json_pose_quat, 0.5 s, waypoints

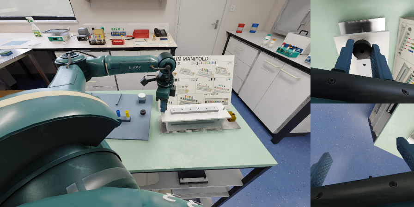R 397 -126 442, 0 0 -100, 0 100 0, 110. L 414 360 123, 0 0 -100, 84 54 0, 29. Base. Head 47 40. Camera 87 63 514, 52 56 -64, 74 -68 0
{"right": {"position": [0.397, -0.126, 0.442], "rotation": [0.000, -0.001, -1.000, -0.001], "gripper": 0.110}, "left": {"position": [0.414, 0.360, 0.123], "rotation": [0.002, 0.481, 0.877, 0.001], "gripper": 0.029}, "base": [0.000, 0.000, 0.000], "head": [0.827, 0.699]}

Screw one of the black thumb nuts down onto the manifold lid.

{"left": {"position": [0.414, 0.360, 0.111], "rotation": [0.003, 0.496, 0.868, 0.001], "gripper": 0.000}, "head": [0.825, 0.699]}
